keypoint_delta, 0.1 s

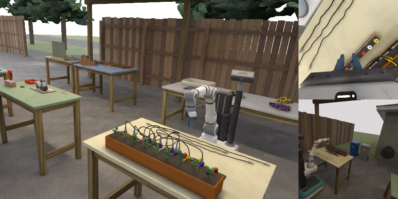R 323 609 1421, 11 99 2, 14 0 -99, 25. Base. Camera 816, 2 29 96, 100 -6 0

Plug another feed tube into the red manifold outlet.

R545520493534496499526495498
